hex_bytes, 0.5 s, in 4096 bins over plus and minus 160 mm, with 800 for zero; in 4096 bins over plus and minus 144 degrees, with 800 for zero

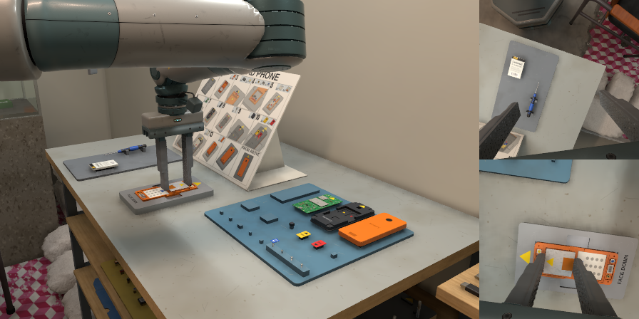R -145 369 902, 0 100 0, -84 0 -54, 46. L -454 144 1175, 0 100 0, -87 0 50, 128. Base. Camera 402, 0 33 94, 100 0 0

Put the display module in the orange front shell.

7FA8007F380080080098D800800800800800800000800800800
